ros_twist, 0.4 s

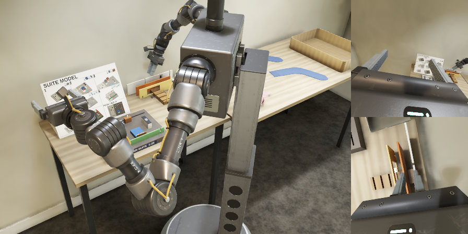R 513 -590 926, 29 34 -89, 76 -65 -1, 21. L 466 441 1406, 82 -56 -7, -57 -82 -6, 110. Base. Camera -134 1225 2022, 21 -77 -60, -97 -26 1

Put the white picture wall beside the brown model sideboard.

right_twist: {linear: {x: 0.012, y: -0.031, z: -0.016}, angular: {x: 0.00, y: 0.00, z: 0.00}}
right_gripper: {position: 0.021}
left_twist: {linear: {x: 0.000, y: 0.000, z: 0.000}, angular: {x: 0.00, y: 0.00, z: 0.00}}
left_gripper: {position: 0.110}
cmd_vel: {linear: {x: 0.000, y: 0.000}, angular: {z: 0.000}}
